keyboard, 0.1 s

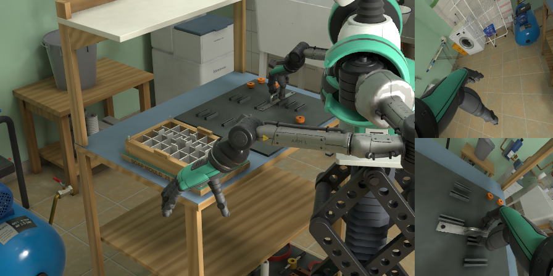R 231 995 2221, 0 100 0, -49 0 87, 20, tips 15 30 124, 24 65 126, 6 64 125, -10 40 66, -22 39 59. L -43 764 1135, 0 100 0, 98 0 -22, 96, tips 15 12 123, 21 -106 124, 4 -106 125, -13 -107 122, -28 -104 102. Base. Camera 1833, -1 47 88, 100 3 0

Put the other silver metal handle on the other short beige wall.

R> x7 thumb 0 6 0 index 0 -6 0 middle 0 -4 0
